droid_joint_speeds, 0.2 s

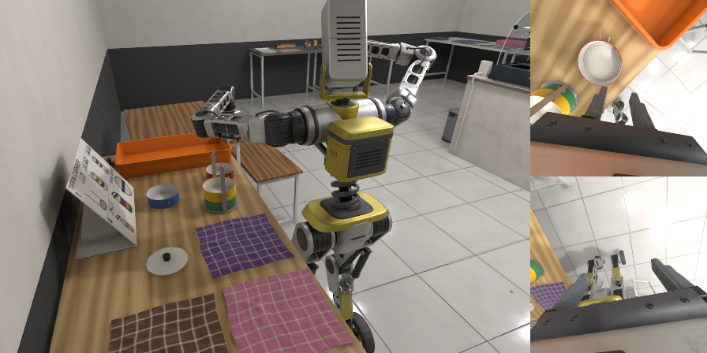R joints 138 51 -108 113 -55 97 -120, 347 -206 372, 0 0 -100, 0 -100 0, 110. L joints 80 40 -73 78 81 -99 61, 529 252 184, -1 0 -100, 43 -90 -1, 40. Torso joints 434. Base. Camera -862 620 760, 82 -32 -48, -37 -93 0

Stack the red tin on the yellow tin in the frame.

[0.00, 0.01, 0.00, 0.00, 0.00, 0.00, -0.01, 0.00, -0.34, -0.10, -0.07, -0.23, -0.20, 0.38, -0.13, 0.64, 0.000, 0.000, 0.000, 0.00]
